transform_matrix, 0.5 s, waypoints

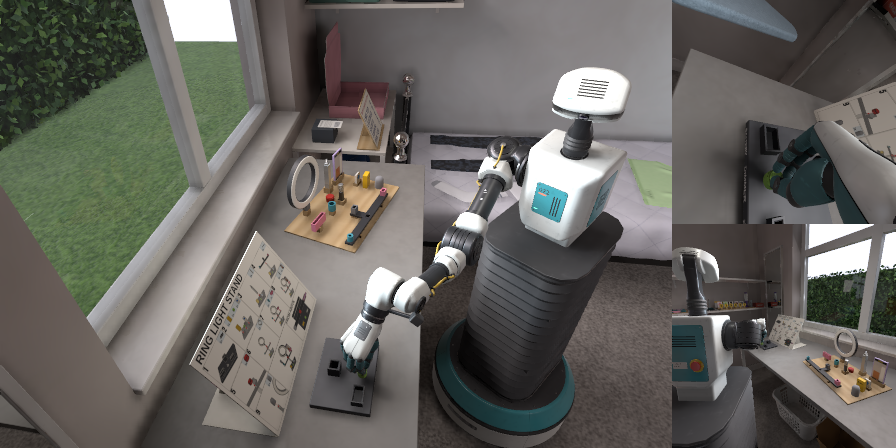R 743 -84 59, 0 0 -100, 99 14 0, 2, tips 16 38 125, 21 56 126, 4 56 126, -10 40 66, -21 39 59. Base. Camera 1162 351 1002, -49 -60 -63, -75 66 -4
matrix: -0.142 0.990 0.000 0.743 0.990 0.142 -0.001 -0.084 -0.001 0.000 -1.000 0.059; gripper: 0.002; thumb: 0.016 0.038 0.125; index: 0.021 0.056 0.126; middle: 0.004 0.056 0.126; ring: -0.010 0.040 0.066; little: -0.021 0.039 0.059
base: 0.000 0.000 0.000

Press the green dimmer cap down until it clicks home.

matrix: -0.142 0.990 0.000 0.743 0.990 0.142 -0.002 -0.084 -0.001 0.000 -1.000 0.052; gripper: 0.001; thumb: 0.016 0.040 0.125; index: 0.021 0.055 0.126; middle: 0.004 0.055 0.126
